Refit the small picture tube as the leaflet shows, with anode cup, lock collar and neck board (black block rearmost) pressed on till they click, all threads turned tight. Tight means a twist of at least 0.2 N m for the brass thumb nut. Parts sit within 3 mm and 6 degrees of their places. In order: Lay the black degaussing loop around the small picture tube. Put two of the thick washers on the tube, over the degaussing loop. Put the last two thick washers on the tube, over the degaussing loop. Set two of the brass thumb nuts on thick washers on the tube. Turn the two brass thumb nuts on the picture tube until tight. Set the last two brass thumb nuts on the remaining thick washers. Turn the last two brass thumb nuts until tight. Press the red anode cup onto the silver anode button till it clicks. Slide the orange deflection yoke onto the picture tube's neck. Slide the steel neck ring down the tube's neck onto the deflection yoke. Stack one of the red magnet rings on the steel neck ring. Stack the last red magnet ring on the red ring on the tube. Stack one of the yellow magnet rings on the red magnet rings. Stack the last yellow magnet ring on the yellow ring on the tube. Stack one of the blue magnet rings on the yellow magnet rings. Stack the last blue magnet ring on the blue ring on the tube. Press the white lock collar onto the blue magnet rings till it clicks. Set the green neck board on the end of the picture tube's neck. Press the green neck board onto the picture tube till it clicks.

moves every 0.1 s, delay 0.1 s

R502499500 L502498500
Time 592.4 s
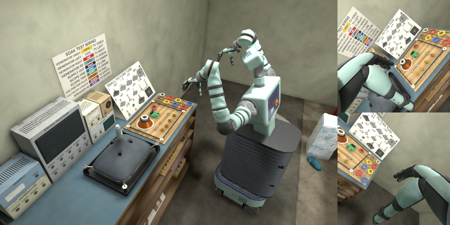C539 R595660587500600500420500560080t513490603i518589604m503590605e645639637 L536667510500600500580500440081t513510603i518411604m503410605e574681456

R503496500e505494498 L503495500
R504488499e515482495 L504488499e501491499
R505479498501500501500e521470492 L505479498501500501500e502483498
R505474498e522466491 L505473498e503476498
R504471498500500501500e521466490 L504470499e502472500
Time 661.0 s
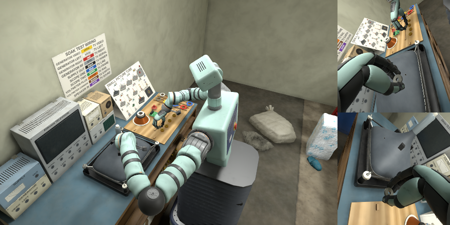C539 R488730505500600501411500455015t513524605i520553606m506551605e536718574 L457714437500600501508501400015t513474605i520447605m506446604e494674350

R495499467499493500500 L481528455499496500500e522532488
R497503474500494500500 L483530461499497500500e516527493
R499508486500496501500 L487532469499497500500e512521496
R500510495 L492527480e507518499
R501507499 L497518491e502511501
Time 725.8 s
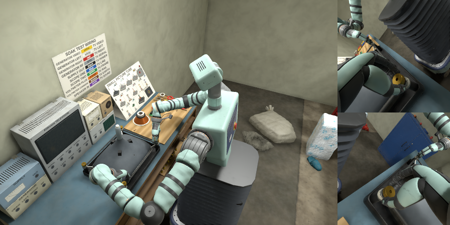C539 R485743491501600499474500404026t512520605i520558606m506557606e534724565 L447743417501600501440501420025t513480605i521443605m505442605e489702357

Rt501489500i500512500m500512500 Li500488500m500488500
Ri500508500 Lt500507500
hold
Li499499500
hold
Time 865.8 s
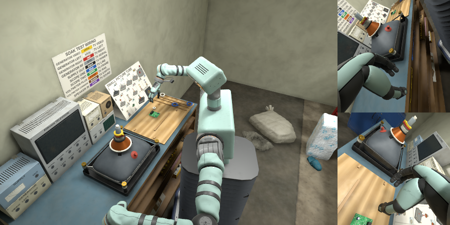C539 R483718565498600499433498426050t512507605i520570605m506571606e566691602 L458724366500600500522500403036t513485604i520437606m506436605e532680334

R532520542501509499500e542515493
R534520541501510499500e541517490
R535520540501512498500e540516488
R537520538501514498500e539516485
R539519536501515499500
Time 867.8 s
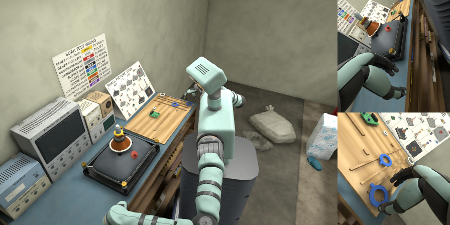C539 R545755612500600500405500532050t512507605i520570605m506571606e622720559 L458724365500600500522500403036t513485604i520437606m506436605e532680334

R501500500500501500500
hold
hold
R500506499500501500500
R500512498500502500500
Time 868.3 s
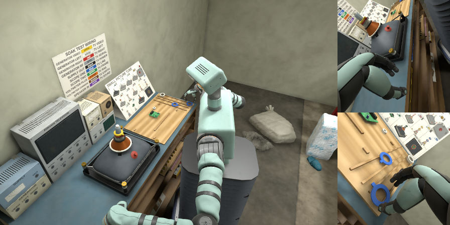C539 R545757612500600500406500533050t512507605i520570605m506571606e621721558 L458724366500600500522500403036t513485604i520437606m506436605e532680334

R501514499500502500500
R501512500
R500506500
hold
hold
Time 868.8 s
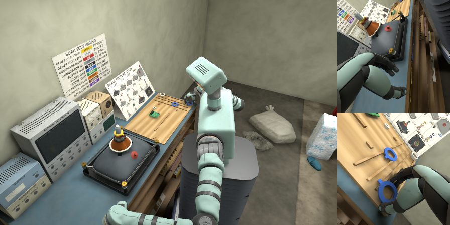C539 R545762611500600500406500535050t512507605i520570605m506571606e620724556 L458724366500600500522500403036t513485604i520437606m506436605e532680334

hold
Rt500505500i500495500m500495500
hold
Ri500495500m500494500
Rt500499500i500495500m500494499
Rt500503500i500499500m500498499
Rt501508499i499498500m500498499
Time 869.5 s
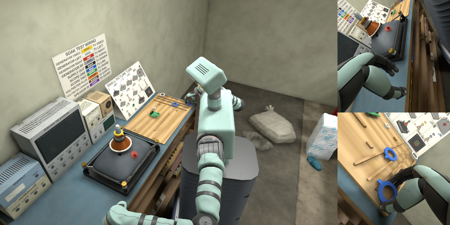C539 R545762611500600500406500535043t512509605i520565605m505565606e620724556 L458724366500600500522500403036t513485604i520437606m506436605e532680334

Rt501513499i499498500m500498499
Rt501511499
R501495500t500511499i500495499m500494499
R501487500t500510499i500494499
R501483501
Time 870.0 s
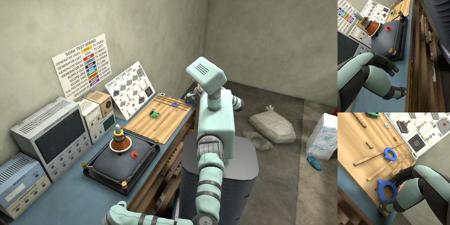C539 R545760611500600499406500535041t513512605i520566605m505566605e621723557 L458724366500600500522500403036t513485604i520437606m506436605e532680334

R500482501m500495499
R500487500
R500494500
hold
hold
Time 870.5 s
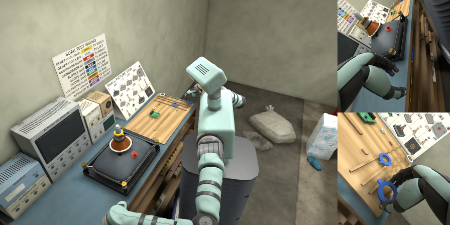C539 R545755612500600500406500535041t512512605i521566605m505565605e622719559 L458724366500600500522500403036t513485604i520437606m506436605e532680334

hold
R501498500
R500491500e500498502
R497480499500499500500e501492508
R487474496500494500500
R473475491500488500500
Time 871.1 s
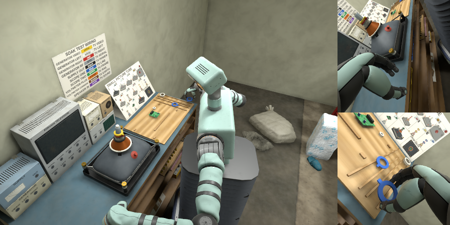C539 R544749611500600500406500533041t512512605i521566605m505565605e623718560 L458724366500600500522500403036t513485604i520437606m506436605e532680334

R462479488500484500500
R458484486500483500500
R458486484500482500500e474496530
R459486482500482501500
R459485479500482501500
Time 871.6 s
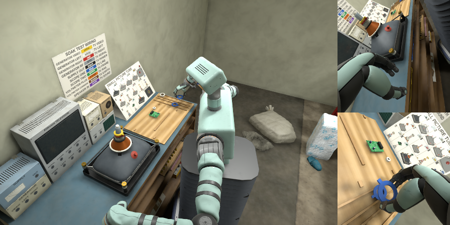C539 R520739602500600500400500500041t512512605i521566605m505565605e610711580 L458724366500600500522500403036t513485604i520437606m506436605e532680334

R459484477499483501500
R459483475499483501500
R460483473500482500500
R461482471500482500500e458487522
R463481469499483501500e457488518
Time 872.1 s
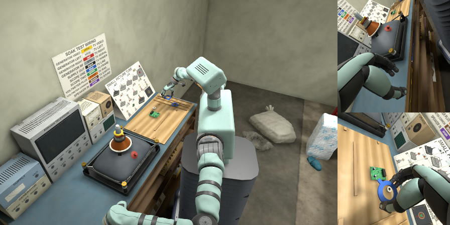C539 R497730588501600501406501467041t512512605i521566605m505565605e589703595 L458724366500600500522500403036t513485604i520437606m506436605e532680334

R465480466499484501500e457485515
R466480464499484501500
R468480463499485501500
R470480461499486501500
R472479460499487501500e454492502
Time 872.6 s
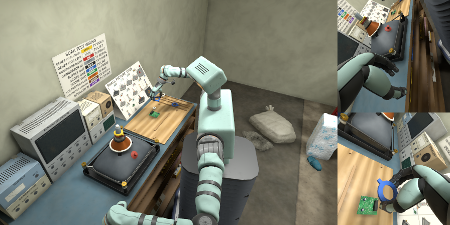C539 R479720569501600501419501441041t512512605i521566605m505565605e564693601 L458724366500600500522500403036t513485604i520437606m506436605e532679334

R474478458499487501500e451498497
R476478456498487501500e450501493
R478479456498488501500e451501490
R480479455499489501500e451501487
R481478454499490501500
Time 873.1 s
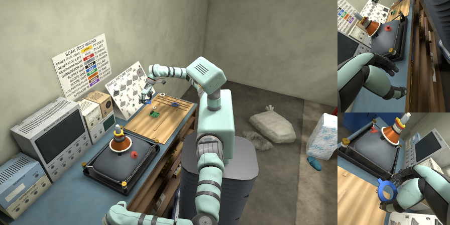C539 R467711548501600500433501425041t512512605i521566605m505565605e543692599 L458725366500600500522500403036t513485604i520437606m506436605e532679334

R483478453499490500500
R484479453499491500500
R484479453499491501500t502510499i499494500
R484479453499491501500
R485479453499491500500e458493466
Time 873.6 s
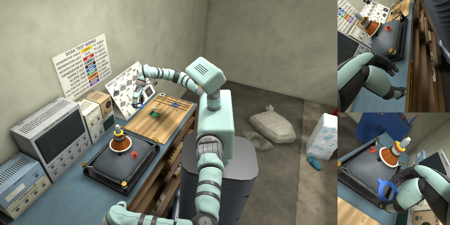C539 R456699520502600500449501414041t513512605i520566606m505565605e513686585 L458725365501600500522500403036t513485604i520437606m506436605e532680334

R485478453499490500500
R485478453499490501500
R484479453498491501500
R484481453499492501500
R483484452499493501500
